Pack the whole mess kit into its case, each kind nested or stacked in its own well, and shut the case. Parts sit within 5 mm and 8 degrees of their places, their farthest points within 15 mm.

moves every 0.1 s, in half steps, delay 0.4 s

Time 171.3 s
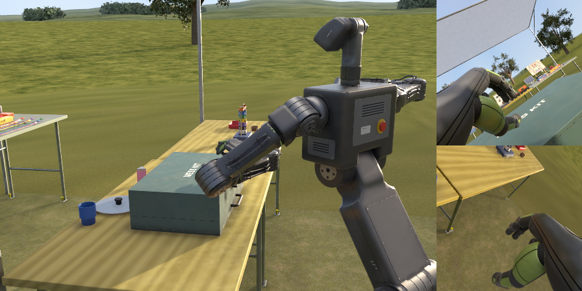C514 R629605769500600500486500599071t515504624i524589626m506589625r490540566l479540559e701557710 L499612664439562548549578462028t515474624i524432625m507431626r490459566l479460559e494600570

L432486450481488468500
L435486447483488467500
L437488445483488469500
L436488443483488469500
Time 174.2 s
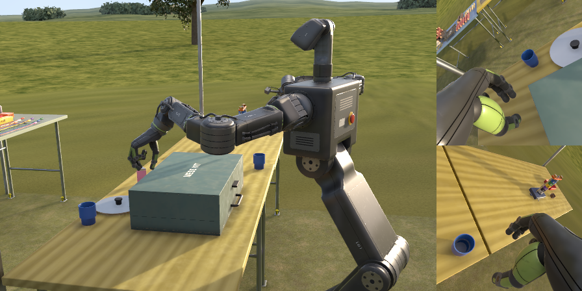C514 R556605800500600500454500589071t515504624i524589626m506589625r490540566l479540559e643557769 L436604608500600500600500498028t515474624i524432625m507431626r490459566l479460559e502564543

B545488558
B537490548
B528492536
B519494524
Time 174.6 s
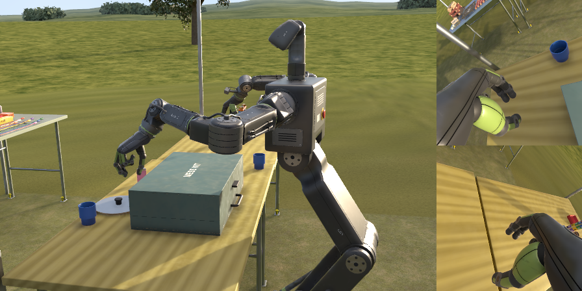C514 R504605807501600500436501577071t515504624i524589626m506589625r490540566l479540559e597557794 L429605594501600500598500519028t515474624i524432625m507431626r490459566l479460559e507564543

B509497512
hold
hold
hold
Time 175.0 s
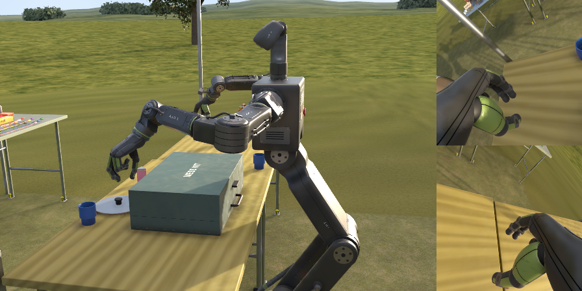C514 R477605805501600500427501569071t515504624i524589626m506589625r490540566l479540559e571557804 L427605585501600500595500531028t515474624i524432625m507431626r490459566l479460559e511564544

hold
hold
hold
hold
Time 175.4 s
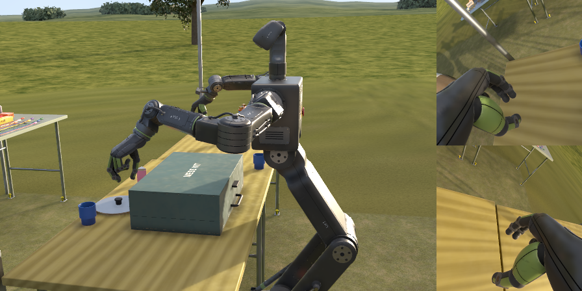C514 R477604805500600500427500568071t515504624i524589626m506589625r490540566l479540559e570557804 L428604584500600500595500531028t515474624i524432625m507431626r490459566l479460559e511564544

hold
R495500491500494500500t500502500i500499500m500498500 L499500511500504500500t500502500i500498500m500498499
R483504482500488500500t500505500i500496500m500495500 L493506527500506500500t500509500i500491500m500491499
R467510472500482500500m500495500 L484512548500512500500
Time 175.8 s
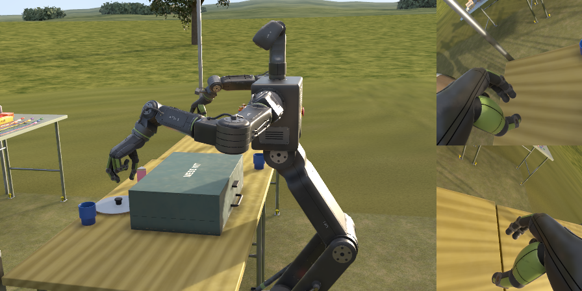C514 R476605805501600500427501568071t515504624i524589626m506589625r490540566l479540559e569557804 L427605584501600500595500531028t515474624i524432625m507431626r490459566l479460559e510564544

R454514461500476500500t500504500i500496500m500495500 L480518568500516500500
R443518452500468500500t500504500i500496500m500496500 L474522584500520500500
R439520446500464500500t500499500i500501500m501500500 L471524591500522500500
R439520444501462502500t500505500i500498500m500498500r500500499 L472524595501524502500
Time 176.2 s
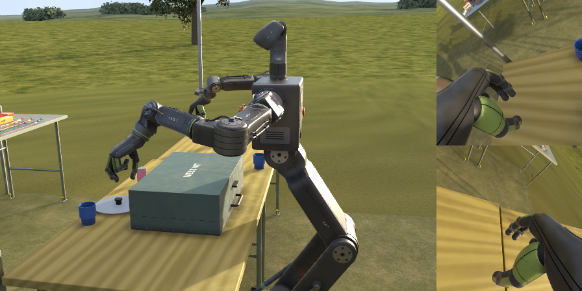C514 R472606801501600500422501562063t515508624i524586626m506585625r490540566l479540559e566556804 L425606590501600500596500526042t515481624i524425625m507424625r490459566l479460559e507567546

R438518442501462502500t500503500i500497500m500499500r499500500 L473524597501524502500
R438518442498462501500t500505500i500497500m500497500r500500499e434490487 L473524597501524502500
R438518442498464501500t500500499i500500499m500499500r500500501 L471522597500524500500
R436518443501464502500t500499500i500499500 L471524595500524500500
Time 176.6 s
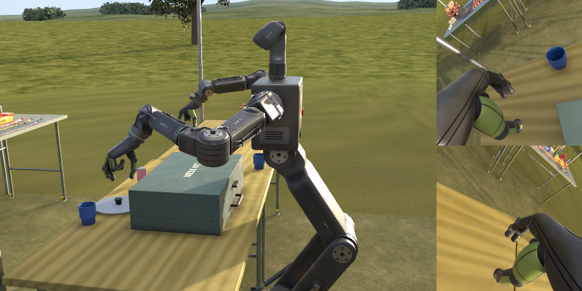C514 R459611791501600500408501540058t515510625i524584626m507583625r490540566l479540559e554555804 L419611609501600499599499511045t515483624i524423625m507422625r490459566l479460559e494577555

R438518442501462502500m500501500 L472524595501524502500e455520562
R438518442501462502500 L473524597501524502500
R438518442499464502500 L472522595502522501500
R438520442498464501500 L472524595502524501500
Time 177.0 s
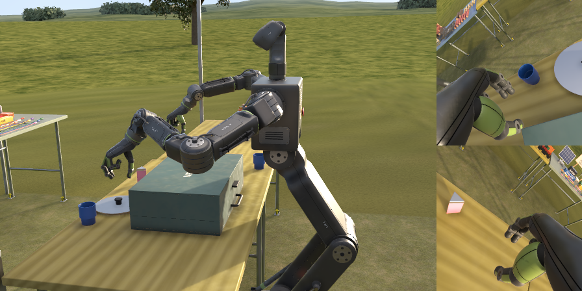C514 R445615778501600500401501514053t515513624i524582625m506580625r490540566l479540559e540554801 L412617630501600499600499493045t515483624i524423625m507422625r490459566l479460559e482584569

R436520443500462500500 L472526595501524502500
R436520443501462502500 L472530593501522502500
R438520442501462502500 L473538589501522502500
R438524442501462502500 L478556577500520500500
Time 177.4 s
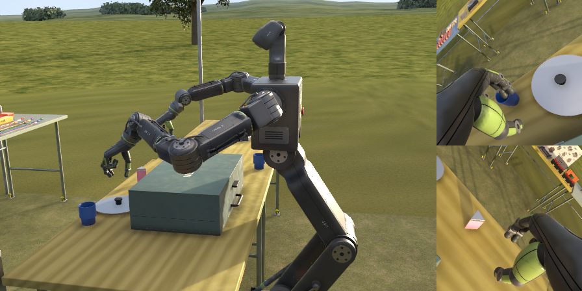C514 R431620766501600500401501486054t515512624i524581626m506581625r490540566l479540559e525556794 L405623650501600500597499475045t515483624i524423625m507422625r490459566l479460559e474588583

R441532446501466502500 L486572560500514500500
R457552458501474502500 L492580538501508502500
R477564475501484502500 L496574516502504501500e507524525
R492556488501492502500 L501558504e506516513
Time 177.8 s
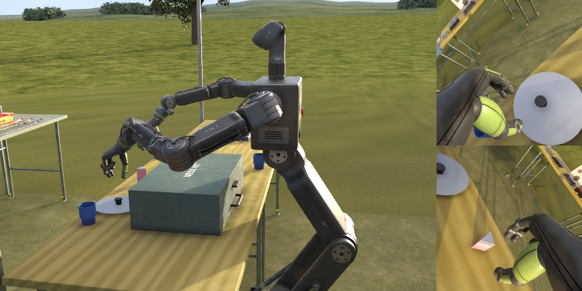C514 R415626753501600499410501456054t515512624i524581626m506581625r490540566l479540559e509563783 L399634671501600499591499458045t515483624i524423625m507422625r490459566l479460559e469591600

R501538496 L502538501
R502516499 L504516499
R502504501
L501498498
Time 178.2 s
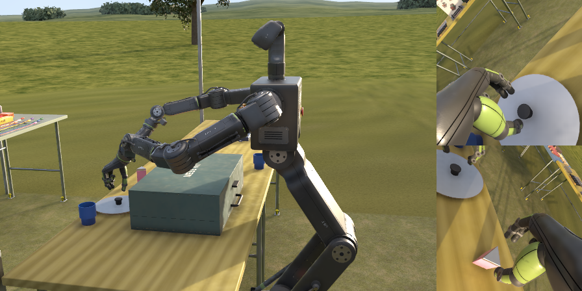C514 R409638748501600499416500446054t515512624i524581626m506581625r490540566l479540559e501573773 L397648675500600500590499455045t515483624i524423625m507422625r490459566l479460559e470596606

R504498499
hold
R504506499 L502506499
R504516499 L502514499
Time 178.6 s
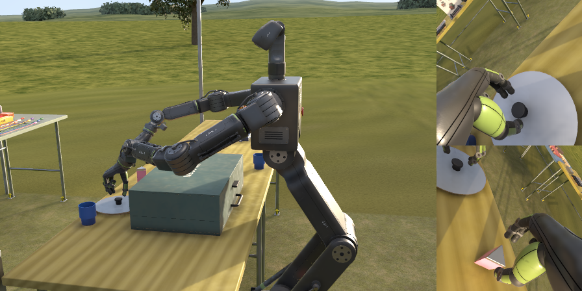C514 R409640748500600499416500446054t515512624i524581626m506581625r490540566l479540559e501575772 L397650675500600500590500456045t515483624i524423625m507422625r490459566l479460559e470597607

R503528497e494512485 L503526497498502501500
R503534497502500499500t500506500i500494500m500494500 L503532497t500493500i500506500m500505500
R504530499t500512500i500488500m500488500 L502528499t500487500i500512500m500511500
R504520499t500512500i500488500m500488500 L502520499t500488500i500512500m500511500
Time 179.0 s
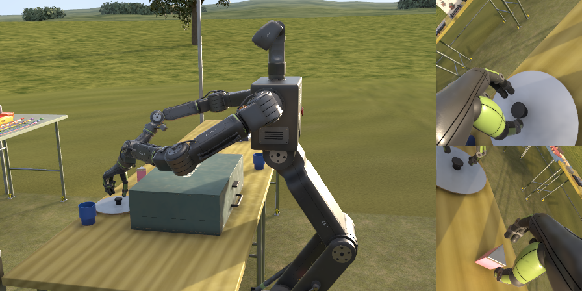C514 R410642748500600500416500446054t515512624i524581626m506581625r490540566l479540559e501576771 L397652675500600500590500456045t515483624i524423625m507422625r490459566l479460559e470598607

R504510499t500511500i500487500m500488500 Lt500489500i500511500m500511500
Rt500510500i500494500m500495500 L503502497t501499499i500500499m500499500
Rt500499500i500495500 Lt501494498i499501499m499499499r500500498l500500498
Rt501506498i499496498m500497498r500500499 Lt502488496i499504498m499502498r500500497
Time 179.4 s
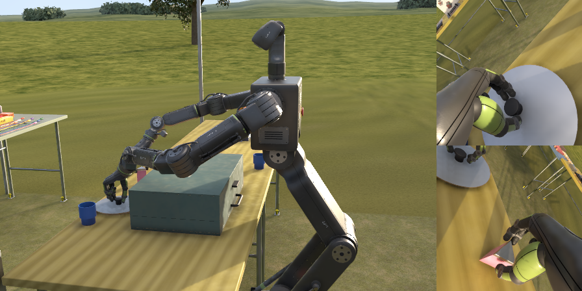C514 R410649748501600500416501446033t515522625i524570626m506571625r490540566l479540559e500578769 L397658675500600499589500455025t515473625i524433625m507432625r490459566l479460559e471600609

Rt501513496i498493497m500493497r500500497l500500498 Lt501492498i499504499m500502499r500500497l501500497
Rt502520494i498492497m499492497 Lt500497499i499505499m500503500r500500497
Rt502518495r500500497l501500497 L502496499t500496499i499506499m500503500r500500497l501499498
Rt502518495i499490498m500491497r500500497 Lt500493498i499507498m500504499r500500497l500500498
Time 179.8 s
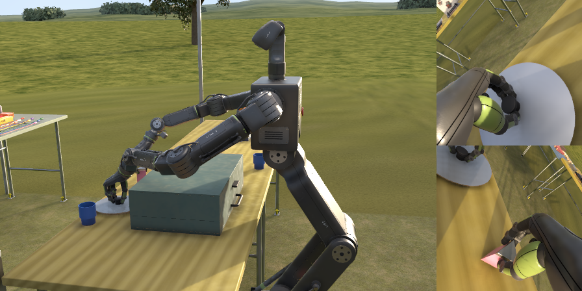C514 R410649748501600500416501446026t515525625i524564626m506566625r490540566l479540559e500579769 L397659675500600499589500455019t515468623i524434625m506434624r490459564l479460558e472600609

Rr500500497l501500498 Lt501491498r500500497l500500498
R504492499t501517495r500500497l500500498 L502494499t501490498m500504499l500500498
R504482499 L502482499i500506499r500499497l500499498
R502466499r500501497l500500498 L502466499t501490497l500499498
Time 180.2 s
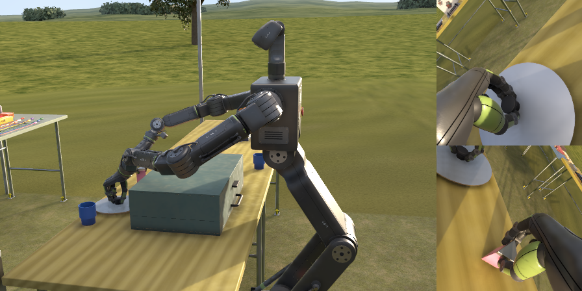C514 R410650748501600500416501446022t515528624i524564625m506565625r490540562l479540556e500579769 L397659675500600499589500455018t515469623i523436625m506435624r490460561l479460555e472600609

R502444499 L502442499t501489497i499508498m500505498
R506424498r500501498l500501498 L504420499m500506498r500499499l500499499
R513408501 L503400497t501487496i498509497m500507497
R519398501t502517495r499501499e512442528 L506394490500502500500t501485495i498510497m500508497r499499499
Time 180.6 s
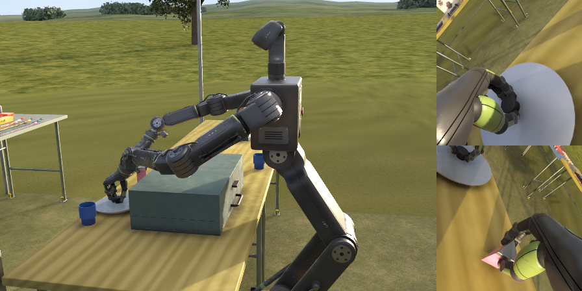C514 R410646748501600500416501446022t515527624i525564626m506565625r490540559l479540554e501577770 L397655675500600499589500455017t515468624i524436625m506435625r490459557l479459552e471599608

R533398505500504500500e523440537 L511392480500506500500r499499499
R548404507i498490497r500501499l500501499e538444546 L518398468500510500500
R565418511499506498500 L526406451500514500500
R579430515499508498500 L532416435500518500500
